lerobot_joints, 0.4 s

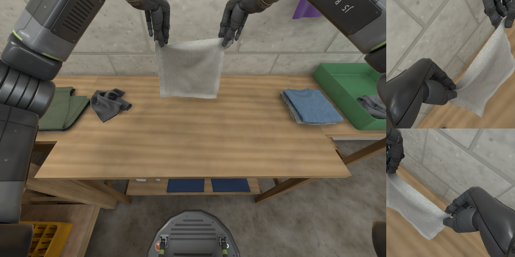R joints 110 33 -75 78 -95 70 -145, 633 -98 1073, 1 25 -97, 96 28 9, 1, tips 16 38 126, 23 54 127, 3 53 127, -13 47 122, -27 49 110. L joints 101 24 -57 81 62 -88 28, 627 92 1073, 9 0 -100, -93 35 -9, 1, tips 12 -37 125, 17 -54 126, 2 -52 126, -13 -47 121, -28 -49 109. Torso joints 197. Base. Head 0 46. Camera 145 0 1271, 59 0 -81, 0 -100 0
{"right_j1.pos": 109.9, "right_j2.pos": 32.7, "right_j3.pos": -75.4, "right_j4.pos": 78.2, "right_j5.pos": -95.4, "right_j6.pos": 69.8, "right_j7.pos": -144.7, "right_grip.pos": 1, "right_thumb_x.pos": 15.6, "right_thumb_y.pos": 38.1, "right_thumb_z.pos": 125.6, "right_index_x.pos": 22.8, "right_index_y.pos": 54.5, "right_index_z.pos": 126.6, "right_middle_x.pos": 3.4, "right_middle_y.pos": 52.8, "right_middle_z.pos": 126.8, "right_ring_x.pos": -12.8, "right_ring_y.pos": 46.9, "right_ring_z.pos": 121.7, "right_little_x.pos": -27.4, "right_little_y.pos": 48.6, "right_little_z.pos": 109.6, "left_j1.pos": 100.7, "left_j2.pos": 24.0, "left_j3.pos": -57.3, "left_j4.pos": 80.6, "left_j5.pos": 62.0, "left_j6.pos": -88.3, "left_j7.pos": 27.9, "left_grip.pos": 1, "left_thumb_x.pos": 11.8, "left_thumb_y.pos": -37.2, "left_thumb_z.pos": 125.4, "left_index_x.pos": 17.1, "left_index_y.pos": -53.6, "left_index_z.pos": 126.2, "left_middle_x.pos": 2.4, "left_middle_y.pos": -51.9, "left_middle_z.pos": 126.4, "left_ring_x.pos": -13.0, "left_ring_y.pos": -47.3, "left_ring_z.pos": 121.2, "left_little_x.pos": -28.0, "left_little_y.pos": -48.8, "left_little_z.pos": 109.1, "t1.pos": 197.2, "forward.pos": 0.0, "left.pos": 0.0, "turn_left.pos": 0.0, "pan.pos": 0.0, "tilt.pos": 45.8}

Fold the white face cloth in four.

{"right_j1.pos": 109.5, "right_j2.pos": 33.8, "right_j3.pos": -75.3, "right_j4.pos": 78.8, "right_j5.pos": -95.3, "right_j6.pos": 69.6, "right_j7.pos": -145.1, "right_grip.pos": 0, "right_thumb_x.pos": 18.9, "right_thumb_y.pos": 71.9, "right_thumb_z.pos": 110.0, "right_index_x.pos": 19.4, "right_index_y.pos": 35.2, "right_index_z.pos": 118.3, "right_middle_x.pos": 4.5, "right_middle_y.pos": 42.5, "right_middle_z.pos": 121.5, "right_ring_x.pos": -12.8, "right_ring_y.pos": 47.6, "right_ring_z.pos": 121.7, "right_little_x.pos": -27.3, "right_little_y.pos": 48.5, "right_little_z.pos": 109.6, "left_j1.pos": 100.2, "left_j2.pos": 23.4, "left_j3.pos": -57.7, "left_j4.pos": 80.8, "left_j5.pos": 61.4, "left_j6.pos": -88.0, "left_j7.pos": 28.6, "left_grip.pos": 0, "left_thumb_x.pos": 18.5, "left_thumb_y.pos": -70.4, "left_thumb_z.pos": 110.7, "left_index_x.pos": 19.5, "left_index_y.pos": -35.1, "left_index_z.pos": 118.5, "left_middle_x.pos": 4.9, "left_middle_y.pos": -42.2, "left_middle_z.pos": 121.1, "left_ring_x.pos": -12.9, "left_ring_y.pos": -47.0, "left_ring_z.pos": 121.1, "left_little_x.pos": -28.0, "left_little_y.pos": -48.8, "left_little_z.pos": 109.1, "t1.pos": 197.2, "forward.pos": -0.2, "left.pos": -0.1, "turn_left.pos": 0.0, "pan.pos": -0.1, "tilt.pos": 45.7}
